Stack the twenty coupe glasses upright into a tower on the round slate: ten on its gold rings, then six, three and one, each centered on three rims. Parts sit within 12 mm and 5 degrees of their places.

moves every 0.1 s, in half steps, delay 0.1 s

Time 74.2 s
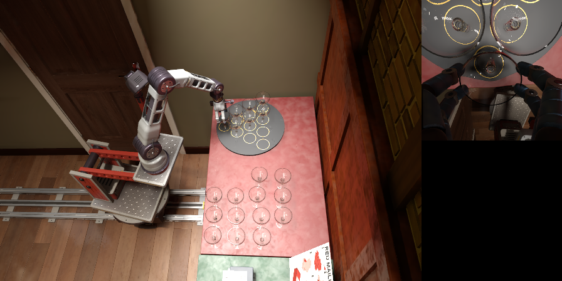C556 R453935585507600493493494400073t519454646i518543647m482543647r482454647e392810547

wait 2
R500502500t500504500i500492499m500492499r500510499
Rt500500501i500500501m500500501r500500501
Rt500499500i500501500m500501500r500499500
Rt500499500
Ri500500499m500500499r500499500
Rt500499500i500501500m500501500r500499500
Rt500495500i500505500m500505500r500495500
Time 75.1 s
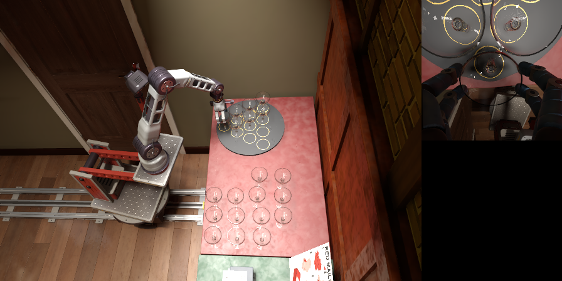C556 R453936585507600493493494400077t519452647i518545646m482545647r482452647e392810548

Rt500491500i500511500m500512500r500492500
Rt500490500i500515500m500513500r500490500
R500498500t500490500i500514500m500513500r500489500
R500488500500498500500t500491500i500510500m500509500r500490500
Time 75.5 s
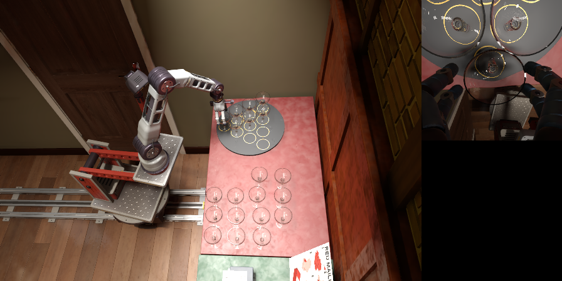C556 R453936585507600493493494400098t519443647i518557647m482556647r482443647e392811548

R500472497500496500500t500495500i500504500r500494500
R504452492500492500500r500498500
R511444478500488497500
R528458445503482498500
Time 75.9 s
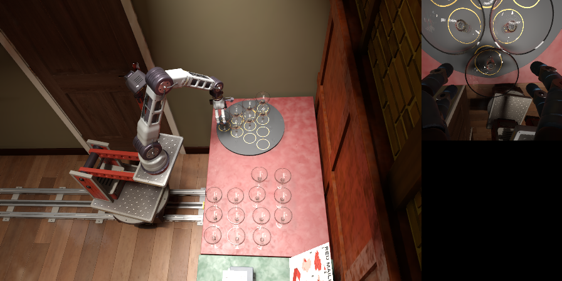C556 R454929584507600494497494400111t519437647i518564647m482563647r482436647e390809545

R542480411505478496500
R551496393508476497500
R551500393508474494500
R551504393506472495500
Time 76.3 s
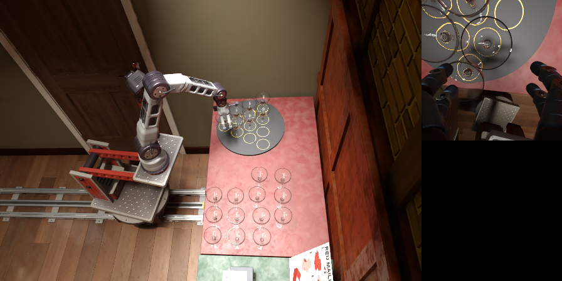C556 R462925566510599499512498401111t519437647i518564647m482563647r482436647e388806536

R549506395505472493500
R549508397502472493500
R546508400501472494500
R547508404501472494500
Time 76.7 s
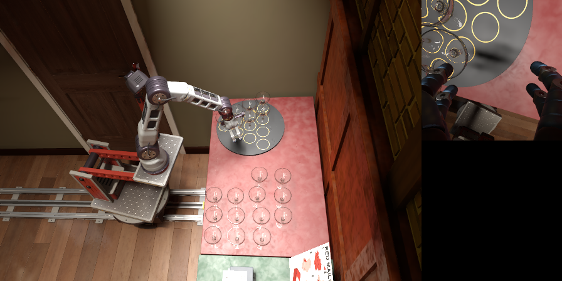C556 R472926546514599505531500405111t519437647i518564647m482563647r482436647e391806527

R547508404502472493500
R547506404502472493500
R545508403501472494500
R547508401501472494500
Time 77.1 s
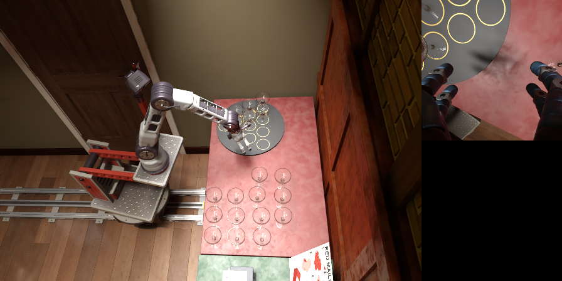C556 R481927526516598510549501413111t519437647i518564647m482563647r482436647e396808520

R549508397502474496500
R550508396503474495500
R552508395503474495500
R549508395503476495500
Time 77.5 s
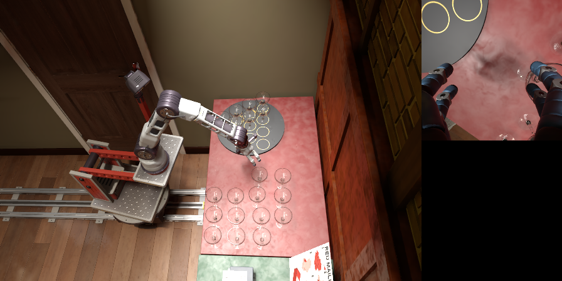C556 R491929506517597515565500424111t519437647i518564647m482563647r482436647e404812510

R547508399502478496500
R541508414502482499500
R533506433502488499500
R522504454502492499500
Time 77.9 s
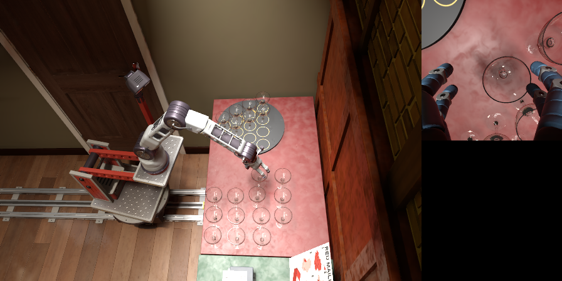C556 R500930487516597519575501434111t519437647i518564647m482563647r482436647e413819499

R513502472
R506502488499498498500
R502500496
R500500500
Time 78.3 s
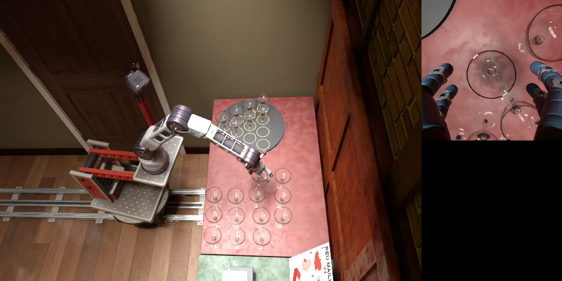C556 R503931482517597520577500436111t519437647i518564647m482563647r482436647e416822495

hold
Rt500501500i500501500r500499500
R500508500t500505500i500497500m500497500r500503500
R501522502t500508500i500493500m500494500r500506500
R501536502t500511500i500490500m500491500r500510500
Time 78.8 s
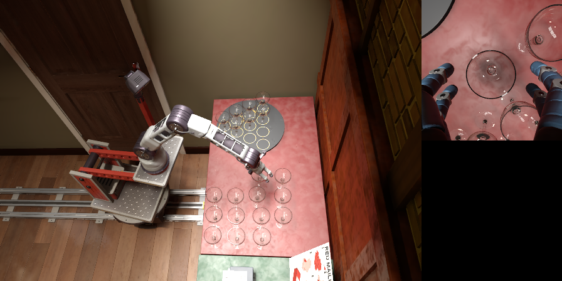C556 R503931482517597520577500436110t519438647i518564647m482563647r482436647e416822495

R498538501t500509500i500489500m500489500r500511500
R500532500i500489500m500489500r500511500
R500524500t500504500i500489500m500489500r500511500
R500516500t500504500i500489500m500489500r500511500
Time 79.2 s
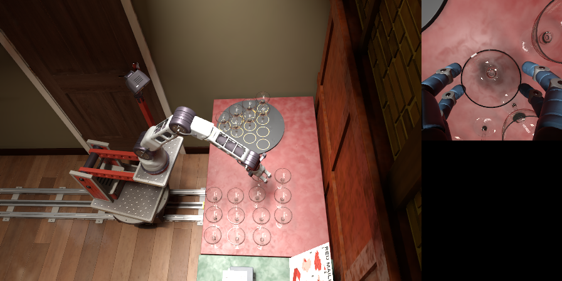C556 R503938482517597520577500436086t519449647i518552647m482551647r482448647e418825494

Rt500506500i500496500m500496500r500504500
Rt500503500i500495500m500496500r500500499
Rt500499500i500495499m500495499r500505499
Rt500504500i500487499m500487499r500513499
Rt500509500i500482498m500482498r500519498
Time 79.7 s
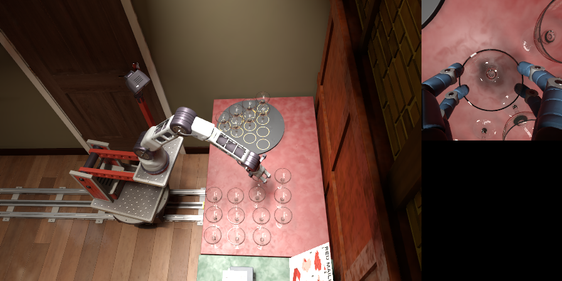C556 R503940482517597520577500436077t519451647i518544647m482544647r482455646e419826494

Rt500510500
R500498500
R500488500m500485498
R500474503
R502454512500496500500
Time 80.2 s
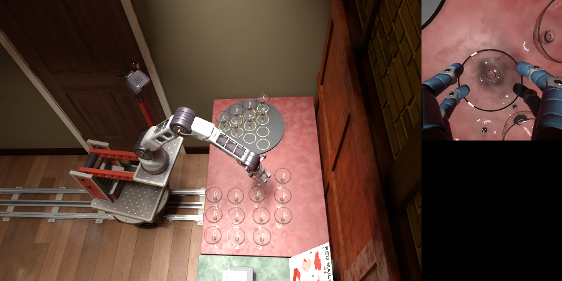C556 R503939482517597520577500436074t519452647i518542647m482542647r482456646e419825494

R506446526500492500500
R510456561500480500500
R515476590500470500500
R517492604500462500500
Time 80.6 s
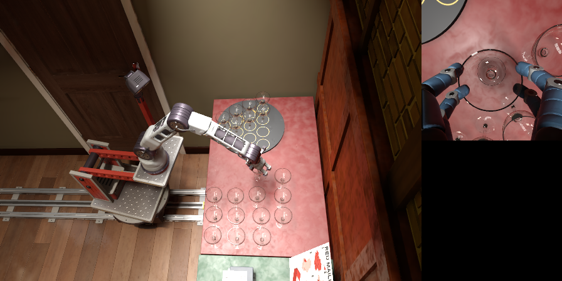C556 R503930488516597521581500441074t519452647i518542647m482542646r482456646e416822498

R516496600501462502500
R513500594501462502500
R514500591500462500500
R514502588502460499500
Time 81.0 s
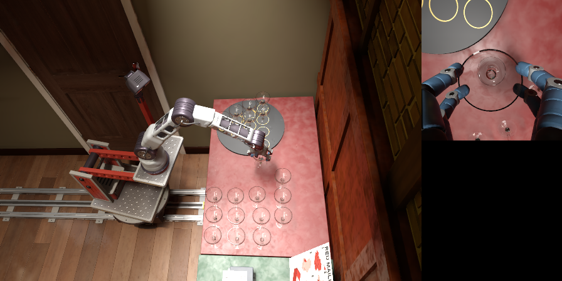C556 R507929510508597524594500467074t519452647i518542647m482542646r482456646e420823506

R514500586502460499500
R513502584501462502500
R513500587500462500500
R513502587500462500500
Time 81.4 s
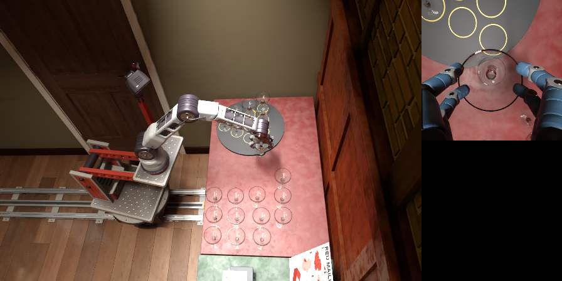C556 R509930526502597525600500491074t519452647i518542647m482542646r482456646e424826514

R514502588502460499500
R514502591503460500500
R515502596500462500500
R516502600500464500500
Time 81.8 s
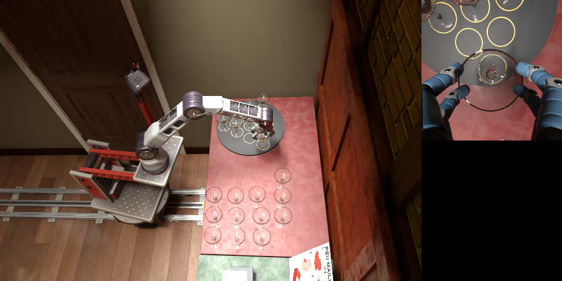C556 R512930546494597525598500521074t519452647i518542647m482542646r482456646e429831522

R517504602500466500500
R514504588502472499500
R510504571502482499500
R505510539
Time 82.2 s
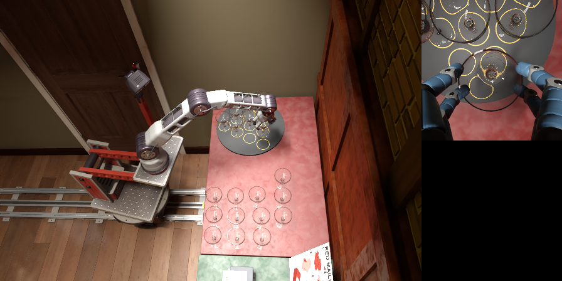C556 R515931565489597523591500542074t519452647i518542647m482542646r482456646e434839533

R502516519500498500500
hold
hold
hold
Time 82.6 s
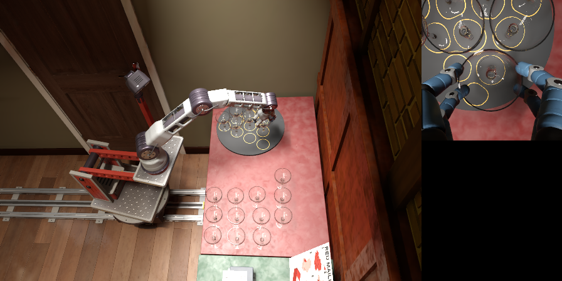C556 R515933569489597523590500544074t519452647i518542647m482542646r482456646e435842536

R500510503
R498520504
R498522504
R498514501
hold
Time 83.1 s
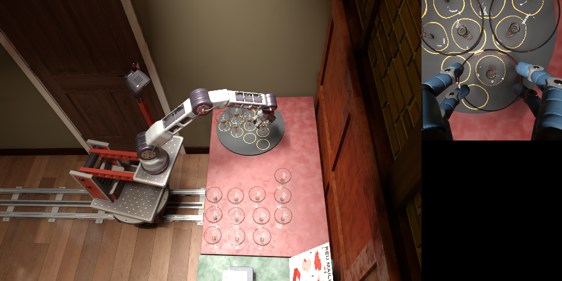C556 R515936569489597523590500544074t519452647i518542647m482542646r482456646e436842536

R500502500
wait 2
R500502500t500505500i500492500m500492500r500509500
R500504500t499500500i500500501m500500501r500500501
Rt500499500i500501500m500501500r500499500
Rt500499500
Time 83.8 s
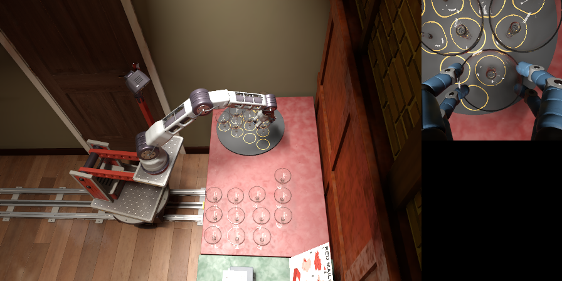C556 R515937569489597523590500544075t519452647i518543647m482543647r482456647e436843536

Rt500499500i500500499m500500499r500499499
Rt500499500i500501500m500501500r500499500
Rt500495500i500505500m500505500r500495500
Rt500492500i500512500m500512500r500491500
Rt500490500i500513500m500514500r500489500
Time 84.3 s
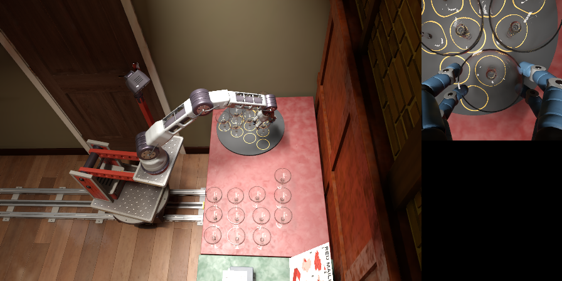C556 R515937569489597523590500544083t519447647i518547647m482546647r482452646e436843536

R500496500t500490500i500513500m500514500r500488500
R500486500501502502500t500491500i500510500m500510500r500490500
R501476492501506502500t500496500r500493500
R506472469501512502500m500503500
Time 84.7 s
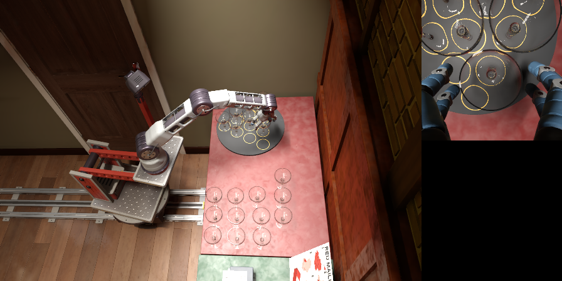C556 R515936569489596524590500543110t519435647i518562647m482562647r482439647e436843536

R511474440503518500500t500502500
R517478412503524500500
R519480395503530500500
R518486388503534500500
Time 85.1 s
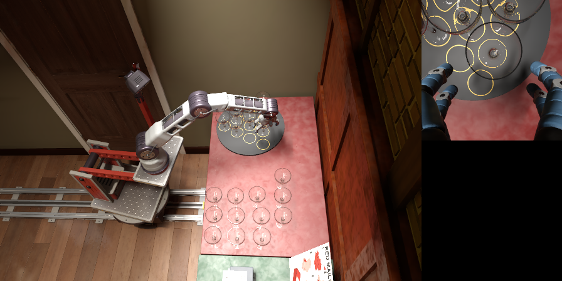C556 R518931556492596526595500530111t519437647i518563647m482563647r482437647e435839530

R519486385504536502500
R520486387504538502500
R521490389503540500500
R518492391504540499500
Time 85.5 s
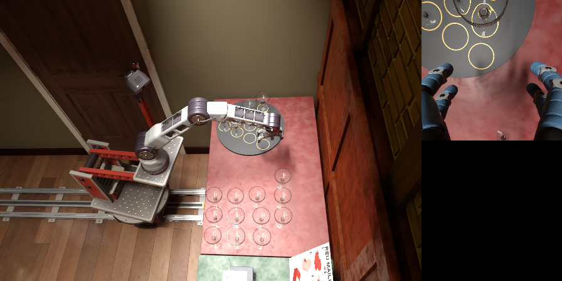C556 R521928536497595530600500509110t519437647i518563647m482563647r482437647e434837517

R518498391504538499500
R520502390504538499500
R520504390504538499500
R520506387504538499500
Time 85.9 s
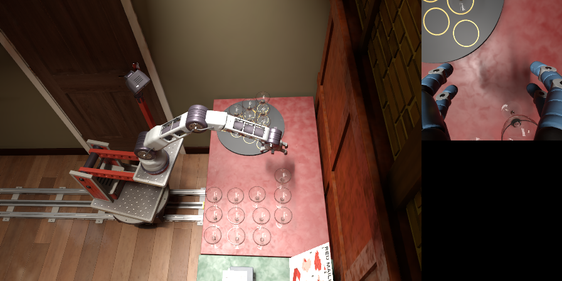C556 R526928511507594533598500478110t519437647i518563647m482563647r482437647e433837506

R520508387503538498500
R520510390502534499500
R518508397502530499500
R517508412502524499500
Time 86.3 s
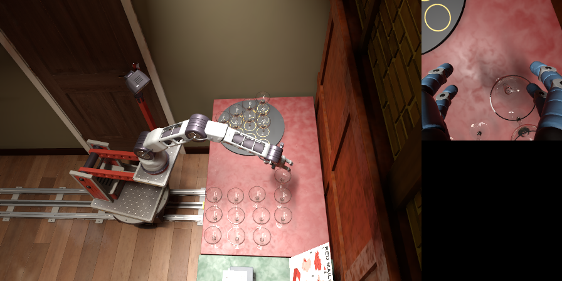C556 R530929489516593532589501455110t519437647i518563647m482563647r482437647e433841495

R512504432500518497500
R510506454500510497500
R505502471500506500500
R503502488500502500500
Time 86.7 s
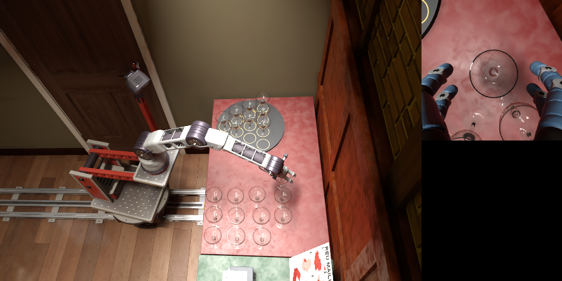C556 R532930476521593531583500445110t519437647i518563647m482563647r482437647e434845488

R500500497
hold
hold
R498516501t500503500i500498500m500498500r500502500
R498532501t500506500i500495500m500495500r500506500
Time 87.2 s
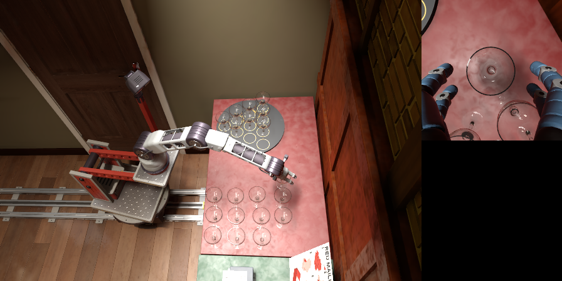C556 R532930475521593531583500444110t519437647i518563647m482563647r482437647e434846487

R498544501t500509500i500492500m500492500r500509500
R500540503t500510500i500490500m500490500r500511500
R500534503t500508500i500489500m500489500r500511500
R498524501t500505500i500489500m500489500r500512500
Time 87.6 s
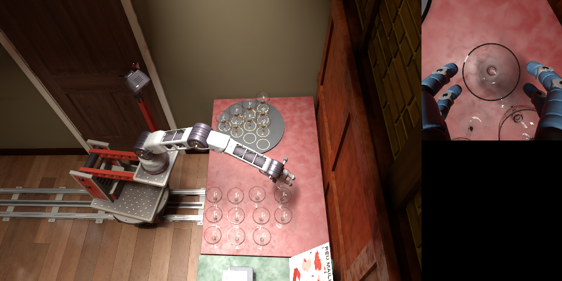C556 R532937475521593531583500444094t519445647i518556647m482556647r482445647e436848486

R499512498t500504500i500489500m500489500r500512500
Rt500505500i500501500m500489500r500511500
Rt500494500m500495500r500505500
Rm500495500r500504500
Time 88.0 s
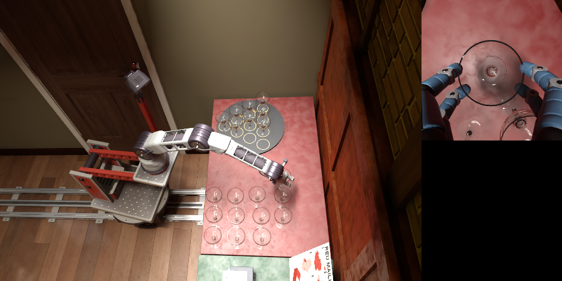C556 R532940475521593531583500445082t519450647i518548647m482545647r482457647e436849486

Rt500502500i500494500r500504500
Rt500511500i500486500m500489499r500511499
Rt500505500i500499500m500499500r500501500
Rt500502500i500498500m500499500r500502500
